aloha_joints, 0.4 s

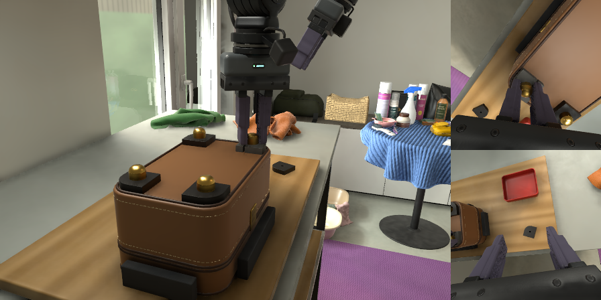R joints 2 51 -43 125 -33 -63 -79, 364 -196 248, 47 7 -88, -10 -99 -13, 63. L joints 32 8 -49 69 -81 -62 54, 422 41 157, 0 0 -100, 93 37 0, 19. Torso joints 736. Base. Camera 342 583 319, 21 -92 -33, -97 -22 0
[0.551, 0.139, -0.855, 1.196, -1.412, -1.074, 0.945, 0.20, 0.039, 0.890, -0.753, 2.182, -0.573, -1.100, -1.372, 0.67, 0.736, 0.000, 0.000, 0.000]

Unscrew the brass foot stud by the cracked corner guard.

[0.424, 0.056, -0.604, 1.197, -1.402, -1.291, 1.605, 0.12, 0.040, 0.889, -0.753, 2.182, -0.573, -1.101, -1.372, 0.67, 0.736, 0.000, 0.000, 0.000]
